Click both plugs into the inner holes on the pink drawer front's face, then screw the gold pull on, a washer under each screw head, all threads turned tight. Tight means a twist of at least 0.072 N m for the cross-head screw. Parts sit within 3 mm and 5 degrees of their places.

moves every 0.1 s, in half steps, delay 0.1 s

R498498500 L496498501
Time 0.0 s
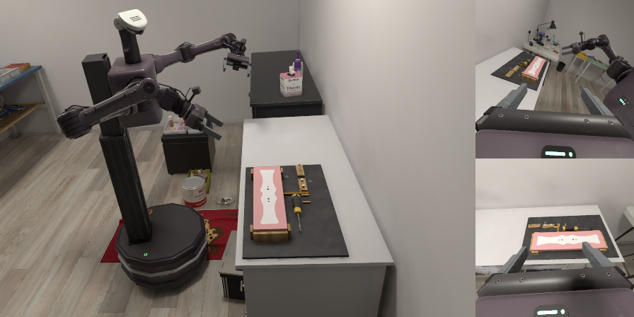C530 R473642547580561498500497400110e348618532 L487627678494527404405469497110e413620766

R498494500 L498496500
R496486501e503486497 L498486500e501486498
R496474501e502472500 L496474501e502474500
R496462501e503462497 L497462503e502462500
R496454501e505458497 L497454503e501456498
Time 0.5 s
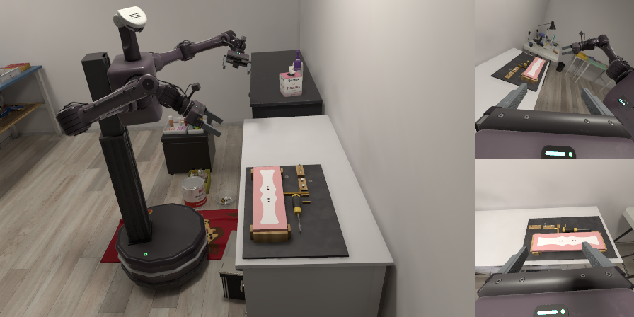C530 R473637547579561498500497400110e348615532 L487623678494527404405469497110e413617766

R499448502e507454496 L498448500e503454497
R499456502e505458497 L498456500e503460497
R498460500e505464497 L498462500e503464497
R498462500e503464497 L498464500e501464498
R498464500e503464497 L496464501e502466500
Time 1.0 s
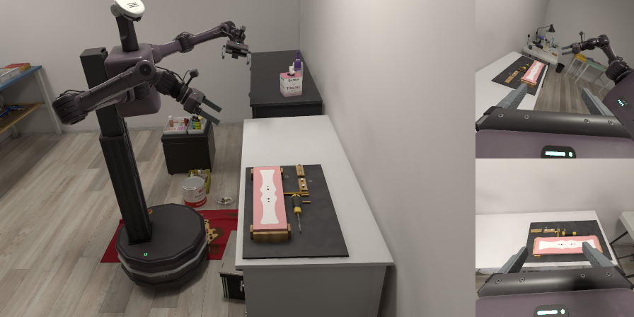C530 R474625547579561498500497400110e349604532 L487610678494527404405469497110e414606766

R496464501e503466497 L497464503e502466500
R497466503e503466497 L497468503e501466498
R499464502e503462497 L496464501e501462498
R498456500e503456497 L498458500e501458498
R496462501e503462497 L498462500e501464498
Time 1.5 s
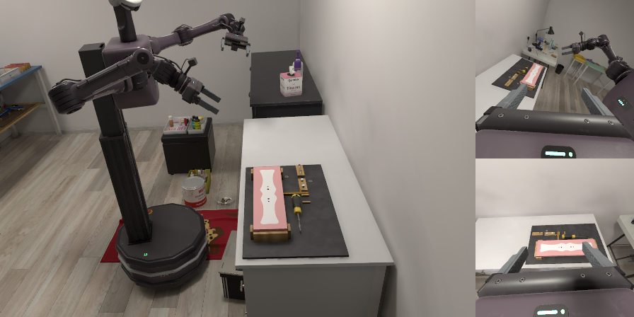C530 R474616548579561498500497400110e349595532 L487601678494527404405469497110e413596766

R496470501e503470497 L496470501e503470497
R499464502e503464497 L496464501e503464497
R499458502e503456497 L496458501e501458498
R496458501e503456497 L496458501e502456500
R496460501e502456500 L497460503e502458500
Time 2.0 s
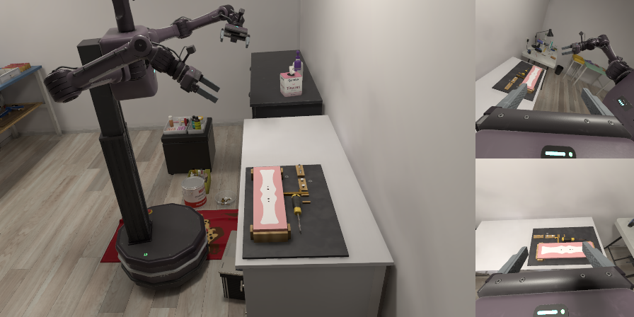C530 R474606548579561498500497400110e348584532 L487591678494527404405469497110e414586766

R496466501e502460500 L497466503e502462500
R498476500e502470500 L498478500e504472499
L498490500
hold
hold
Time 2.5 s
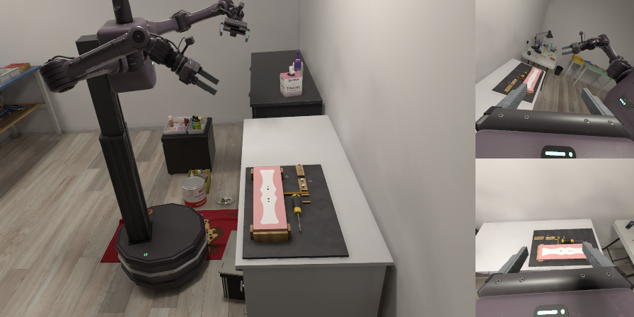C530 R474600547579561498500497400110e348576532 L487585678494527404405469497110e413578766

hold
hold
hold
B499496500
B497488500
B496478499
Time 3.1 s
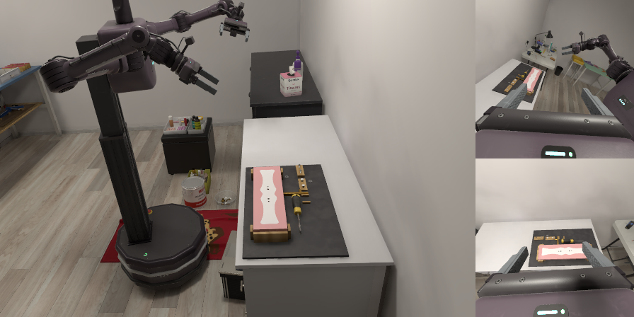C530 R474599547579561498500496400110e348576531 L487585678494527404405469497110e413578765

B494470499
L497498486 B492462498
B491455498
B490450498
B489446499
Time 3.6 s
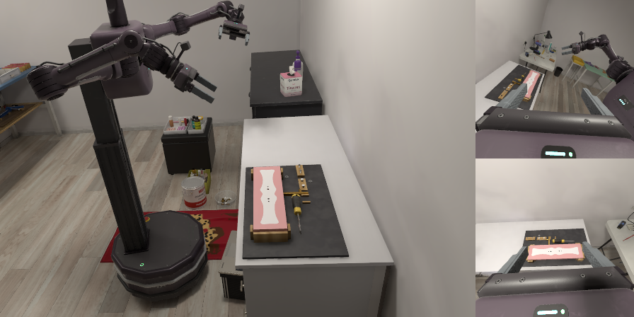C530 R472600526579561498500497400110e347576514 L487585656494527404405469498110e414578747

B488443499
B488441498
B488440497
B488440498
B488442498
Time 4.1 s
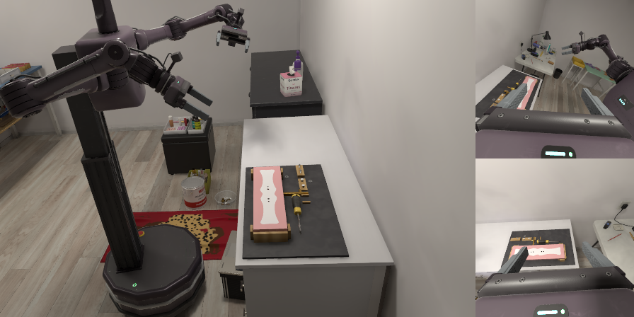C530 R471600488579561497499497400110e345576475 L486585619493527404405469498110e413578708

R497498503 B489446498
B490451498
B491456499
B492463499
B494470499
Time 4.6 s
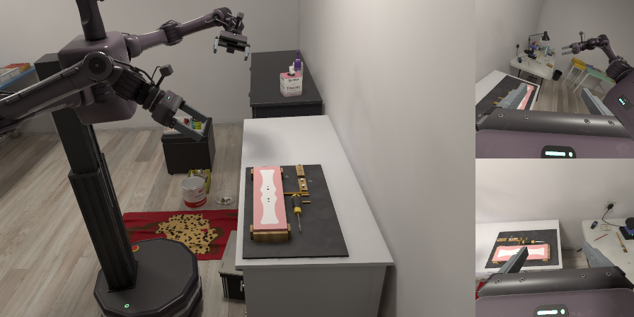C530 R469600463579561497499497400110e344576452 L485585593493527404405469499110e413578685

B496478499
B498487500
B499494500
B503492499
B508482498
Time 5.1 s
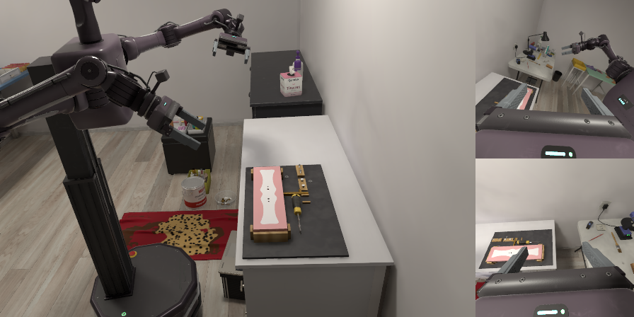C530 R469600454579561497498497400110e343576441 L485585584492527404405469499110e413578674

B513468498
B517457497
B521450497
B522447496
B521448497
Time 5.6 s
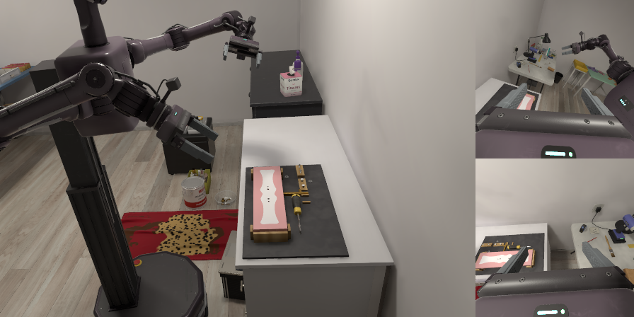C530 R480600433579561496497497400110e352576425 L498585563491527404405469500110e425578657

B520452497
B517460497
B512470498
B507483499
hold
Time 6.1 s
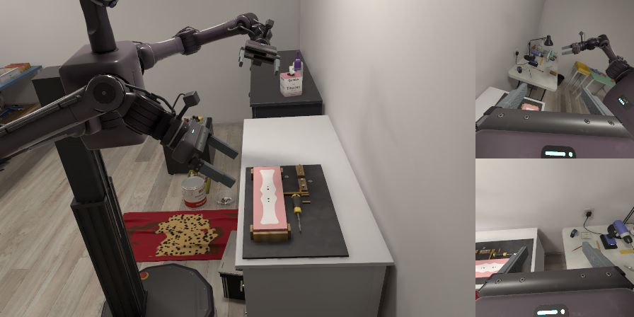C530 R491600412579561495496497400110e364576403 L511585541490527404405469501110e439578634

hold
hold
hold
hold
hold
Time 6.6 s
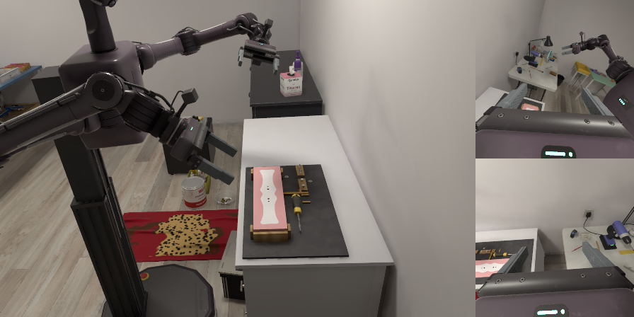C530 R490599413579561495496496400110e365576402 L510585543490527404405469501110e440578633

hold
hold
hold
hold
R508528533500500508460 L500546508519484510460
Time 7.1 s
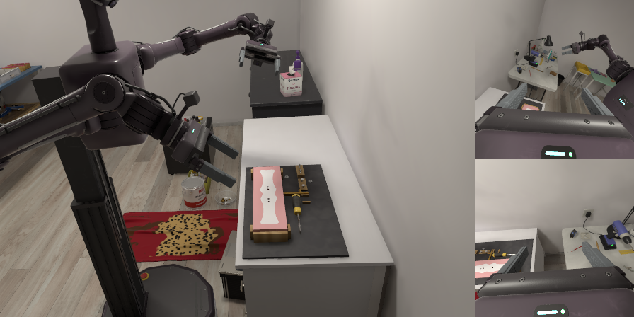C530 R491600412579561495496497400110e365576402 L510585542490527404405469501110e440578633

R522560562503500518460 L506594515540466521460
R527574574503500520460 L507612521547458523460
R524574568503500518460 L508612523545454521500
R518576563503500518460 L506612523542452518500
R516576562503500518460 L502612524541452516460
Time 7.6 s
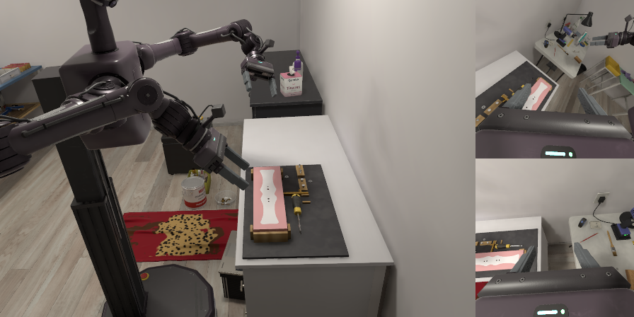C530 R497617428569572496497498400070e382571393 L512610546513559420419460457087e436579636

R518578561502500516463 L503608526539450515460
R519580559502500516500 L505610526536446511460
R519582557502500516500 L506610525535446507460
R517582558502500516500 L505606528534446506470
R516584554502500514500 L503604528532444502500e534516471
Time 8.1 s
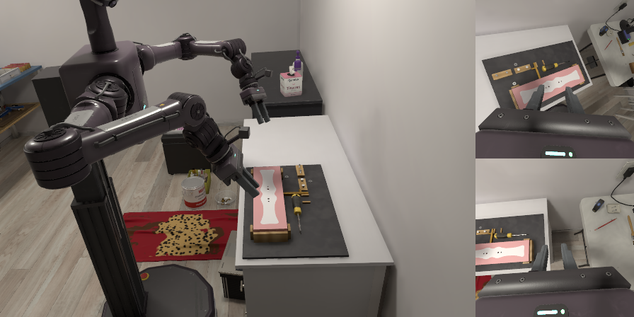C530 R502639444557582498497499400026e413574389 L514641553534584457456474414034e436583635

R515586552502500514500 L503604528531444498500
R513586550502500514500 L501604529530444494500
R512580546501500512500 L501594527525448494500
R507548529e544522520 L500558516515468496500
R501514510 L498518507506488499500
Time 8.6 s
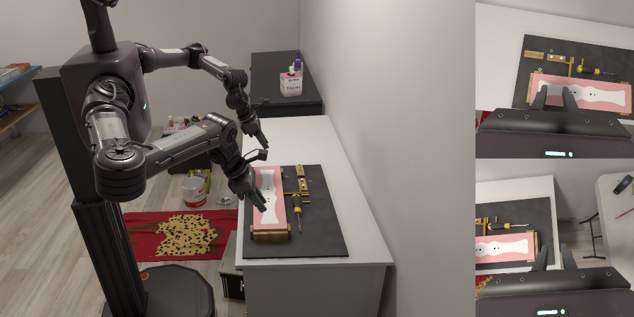C530 R507662457545589499497500400026e436587394 L515668560546589500503499400027e447591625

hold
hold
hold
hold
hold
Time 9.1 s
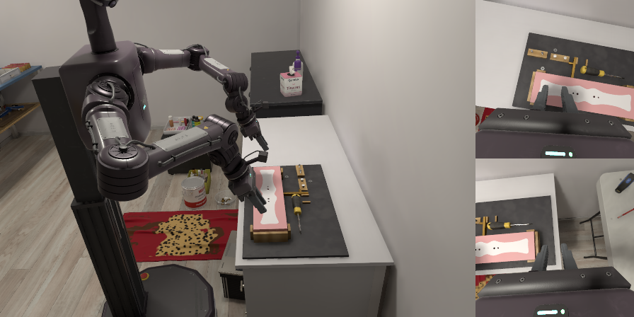C530 R506663457546589499497500400026e437587395 L515669560547588503506500400026e448592623

hold
hold
hold
hold
R497496503
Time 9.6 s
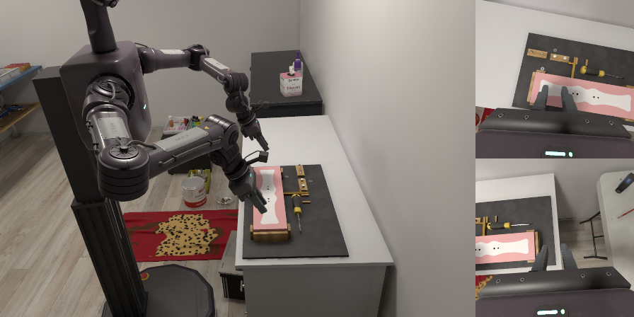C530 R507663457546589499497500400026e437587395 L515669560547588503505500400026e448592623

L497500503
R497496503
L497498503
hold
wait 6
L538518505500502500500
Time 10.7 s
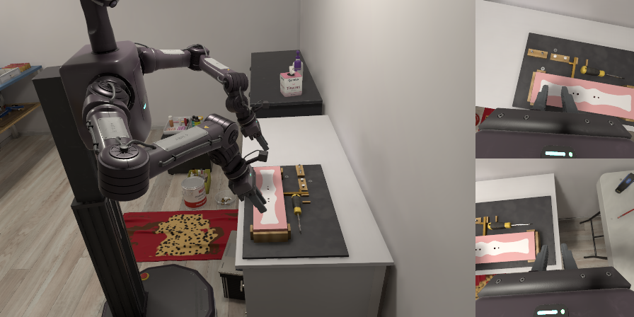C530 R506662458546589499497500400026e437587395 L515669560547588503505500400026e448592623

L579538509500506502500
L591554508500506502500
L586562507500506502500
L580566506499506502500
L574566506498506500500
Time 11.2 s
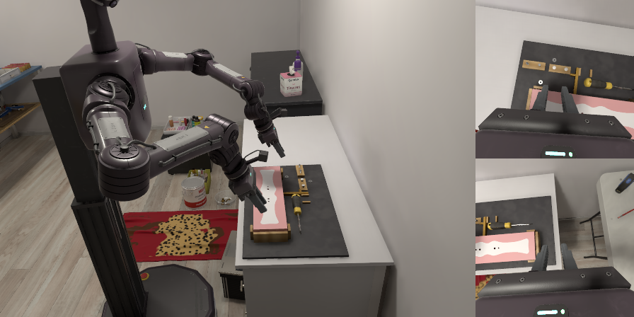C530 R507662458546589499497500400026e437587395 L535682562545589501501501400026e455597612

L567572505500506500500
L564576506500504500500
L543568506
L519556503500502498500
L505532503
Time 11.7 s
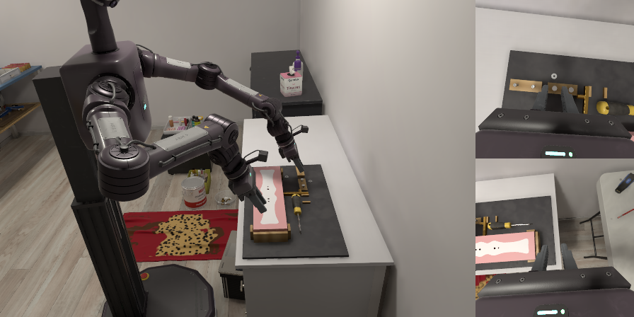C530 R507662457546589499497500400026e437587395 L551699563543590499497500400026e460604596

L499510502
hold
hold
hold
hold
hold
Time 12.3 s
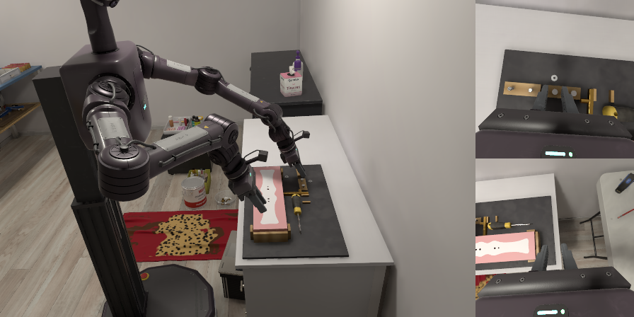C530 R506662458546589499497500400026e437587395 L552704563544590499497500400026e460607592

hold
hold
L496510501
L496524499
L496526499
L498520500500500500500
